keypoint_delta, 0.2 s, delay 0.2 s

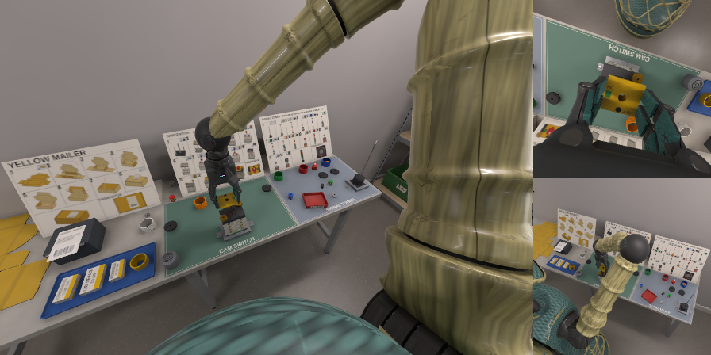R -136 446 403, -1 100 -1, -92 -1 -40, 57. Base. Camera 637, 0 66 75, 100 0 0

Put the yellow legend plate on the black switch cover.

R508529498491499496511500505 B500500500
